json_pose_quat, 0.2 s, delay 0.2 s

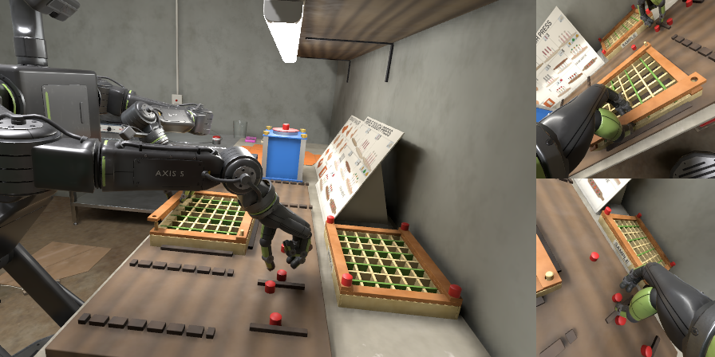R 664 -225 898, 0 0 -100, 87 50 0, 31, tips 15 24 124, 24 70 126, 6 69 125, -10 40 65, -21 39 60. L 378 0 927, 0 -2 -100, -100 0 0, 17, tips 15 -29 124, 24 -61 126, 6 -62 125, -10 -43 56, -22 -42 51. Base. Camera 658 -793 1232, -6 96 -28, 99 8 7
{"right": {"position": [0.664, -0.225, 0.898], "rotation": [0.001, -0.501, -0.865, -0.001], "gripper": 0.031, "thumb": [0.015, 0.024, 0.124], "index": [0.024, 0.070, 0.126], "middle": [0.006, 0.069, 0.125], "ring": [-0.010, 0.040, 0.065], "little": [-0.021, 0.039, 0.060]}, "left": {"position": [0.378, 0.000, 0.927], "rotation": [0.006, 0.708, -0.706, 0.008], "gripper": 0.017, "thumb": [0.015, -0.029, 0.124], "index": [0.024, -0.061, 0.126], "middle": [0.006, -0.062, 0.125], "ring": [-0.010, -0.043, 0.056], "little": [-0.022, -0.042, 0.051]}, "base": [0.000, 0.000, 0.000]}

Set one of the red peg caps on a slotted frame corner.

{"right": {"position": [0.665, -0.224, 0.874], "gripper": 0.015, "thumb": [0.015, 0.032, 0.124], "index": [0.024, 0.059, 0.126], "middle": [0.006, 0.062, 0.125], "little": [-0.021, 0.039, 0.059]}, "left": {"position": [0.379, -0.001, 0.921], "rotation": [0.006, 0.717, -0.697, 0.007], "gripper": 0.003, "thumb": [0.016, -0.041, 0.121], "index": [0.023, -0.054, 0.124], "middle": [0.006, -0.057, 0.123]}}
